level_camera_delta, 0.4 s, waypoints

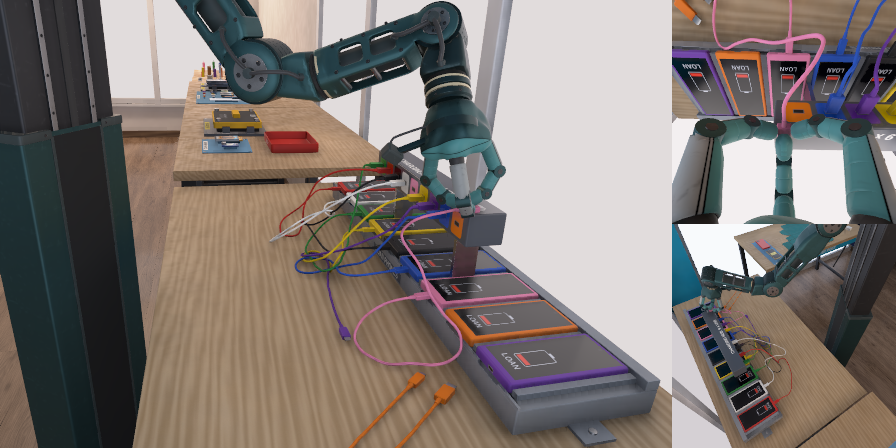R 200 233 682, 33 94 8, 22 -16 96, 9, tips 0 -17 137, 15 9 137, -3 2 133. Base. Camera 412, 2 36 93, 100 -4 0

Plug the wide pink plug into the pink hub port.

R501509500501500498499t500502498i497499498m497502502 B500500500
